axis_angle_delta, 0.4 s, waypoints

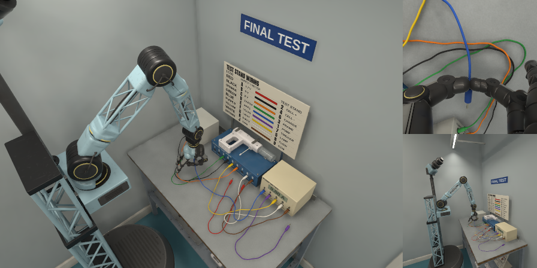R 565 -78 97, 0 4 -100, -82 57 2, 0, tips 0 -12 158, 30 100 175, 0 8 160, -30 99 175. Camera -34 -911 1326, 45 56 -69, 76 -65 -4

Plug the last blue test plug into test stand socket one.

position: 6.2 3.2 0.5; rotation: 0.03 0.05 -1.00 33.3; gripper: 0.0; thumb: 0.0 0.7 -0.5; index: 0.0 0.0 0.0; middle: 0.0 -1.2 -0.7; ring: 0.0 0.0 0.0
